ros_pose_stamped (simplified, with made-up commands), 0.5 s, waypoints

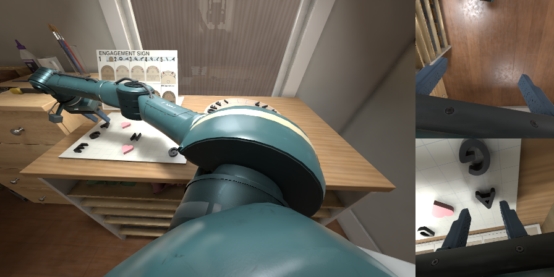R 656 -423 872, 9 -42 -90, 97 25 -2, 46. L 378 176 1135, 0 0 -100, 0 100 0, 110. Base. Head -72 40. Camera 56 -80 1196, 24 -73 -64, -95 -31 0
right_pose: {position: {x: 0.6560, y: -0.4229, z: 0.8724}, orientation: {x: 0.594, y: 0.773, z: -0.142, w: 0.169}}
right_gripper: {position: 0.0456}
left_pose: {position: {x: 0.3782, y: 0.1757, z: 1.1355}, orientation: {x: -0.001, y: 1.000, z: 0.000, w: 0.000}}
left_gripper: {position: 0.1100}
base: {forward: 0.0000, left: 0.0000, turn_left: 0.000}
head: {pan: -1.253, tilt: 0.701}

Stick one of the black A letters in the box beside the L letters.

right_pose: {position: {x: 0.6610, y: -0.4232, z: 0.8460}, orientation: {x: 0.592, y: 0.774, z: -0.140, w: 0.173}}
left_pose: {position: {x: 0.3779, y: 0.1755, z: 1.1356}, orientation: {x: -0.001, y: 1.000, z: 0.000, w: 0.000}}
base: {forward: 0.0000, left: -0.0001, turn_left: 0.000}
